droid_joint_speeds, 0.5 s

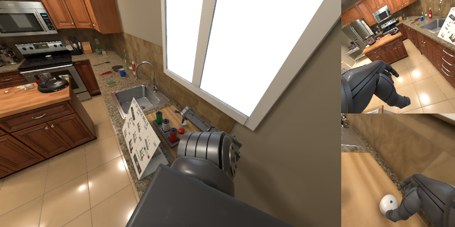R joints -28 41 38 84 15 -64 80, 255 -699 985, 21 -3 -98, -16 -99 0, 37, tips 13 5 104, 13 74 105, 5 36 62, -8 34 56, -18 33 50. L joints -19 80 30 117 97 -66 6, 426 346 1253, -9 -24 -97, -94 34 0, 37, tips 12 -5 104, 13 -73 106, 5 -37 62, -9 -34 55, -18 -33 50. Torso joints 943. Base. Head -65 42. Camera 87 -76 1620, 32 -68 -66, -91 -42 0

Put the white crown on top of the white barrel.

[0.11, -0.05, -0.11, -0.20, -0.09, 0.16, 0.02, 0.54, 0.000, 0.000, 0.000, 0.000, 0.000, 0.000, 0.000, 0.000, 0.000, 0.000, 0.000, 0.000, 0.000, 0.000, 0.000, 0.00, 0.00, 0.00, 0.00, 0.00, 0.00, 0.00, 0.54, 0.000, 0.000, 0.000, 0.000, 0.000, 0.000, 0.000, 0.000, 0.000, 0.000, 0.000, 0.000, 0.000, 0.000, 0.000, 0.000, 0.000, 0.000, 0.000, 0.00, 0.00]
